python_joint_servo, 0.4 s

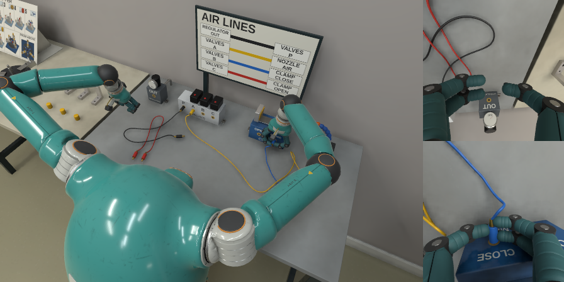R joints 91 51 -74 70 96 -82 -49, 578 -197 33, -2 10 -99, 5 99 10, 6, tips 0 -14 129, 12 7 130, -12 11 130. L joints 67 105 -51 127 85 -74 -44, 410 400 123, 31 13 -94, -2 99 13, 23, tips 0 21 130, 12 -19 131, -12 -19 131. Torso joints 466. Base. Camera -216 -295 943, 58 28 -76, 45 -89 2
right.servo_j([1.582, 0.886, -1.298, 1.221, 1.682, -1.436, -0.860])
right.gripper.move(0.006)
right.move_thumb(0.000, -0.014, 0.129)
right.move_index(0.012, 0.007, 0.130)
right.move_middle(-0.012, 0.011, 0.130)
left.servo_j([1.164, 1.835, -0.898, 2.213, 1.488, -1.292, -0.775])
left.gripper.move(0.023)
left.move_thumb(0.000, 0.021, 0.130)
left.move_index(0.012, -0.019, 0.131)
left.move_middle(-0.012, -0.019, 0.131)
torso.move(0.466)
base.move(0.000, 0.000, 0.000)

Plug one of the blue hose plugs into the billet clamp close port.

right.servo_j([1.590, 0.856, -1.296, 1.155, 1.680, -1.439, -0.891])
right.gripper.move(0.000)
right.move_thumb(0.000, 0.003, 0.117)
right.move_index(0.012, -0.008, 0.121)
right.move_middle(-0.012, -0.002, 0.122)
left.servo_j([1.164, 1.825, -0.899, 2.203, 1.486, -1.297, -0.778])
left.move_thumb(0.000, 0.021, 0.131)
